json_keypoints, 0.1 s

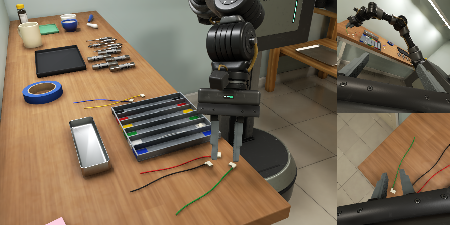R 699 -571 62, 41 -26 -87, -53 -85 0, 28. L 485 45 269, -28 -96 -7, -90 24 36, 110. Camera 1100 -839 436, -80 31 -51, 38 92 -4
{"right": {"points": [649.8, -540.3, 167.0, 711.8, -551.1, 62.1, 686.5, -591.4, 62.1]}, "left": {"points": [519.1, 159.7, 277.7, 426.8, 60.3, 292.7, 544.0, 29.3, 245.9]}}

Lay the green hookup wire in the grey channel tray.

{"right": {"points": [655.5, -543.7, 140.9, 710.9, -554.0, 33.2, 690.0, -588.0, 33.0]}, "left": {"points": [520.0, 159.3, 277.3, 427.6, 60.0, 292.4, 544.8, 29.0, 245.5]}}
